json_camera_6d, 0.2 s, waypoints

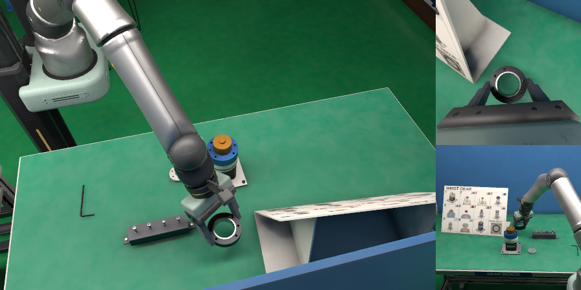R 12 186 821, 32 78 53, -69 58 -43, 77. Camera 827, -2 -61 -79
{"arm": {"position": [0.012, 0.186, 0.821], "rotation": [0.643, 0.231, -0.730, -0.695, 0.578, -0.429], "gripper": 0.077}}

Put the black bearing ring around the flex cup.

{"arm": {"position": [0.010, 0.091, 0.794], "rotation": [0.647, 0.225, -0.729, -0.689, 0.582, -0.432], "gripper": 0.067}}
